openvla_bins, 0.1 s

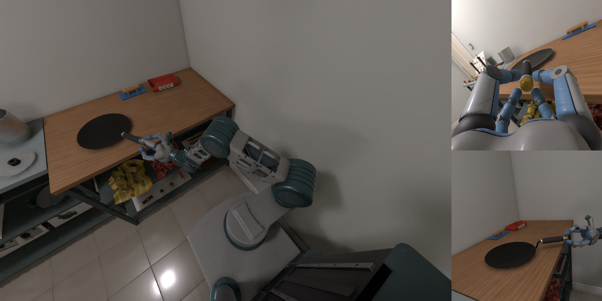R -391 -34 776, -91 -33 25, 13 35 93, 37, tips 0 -28 157, 28 0 158, 0 28 158, -28 0 158. Base. Camera 661, 0 -59 -81

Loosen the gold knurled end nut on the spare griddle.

128 128 128 128 128 128 60 128 128 128 128 128 128 128 128 128 128 128 128 128 128 128
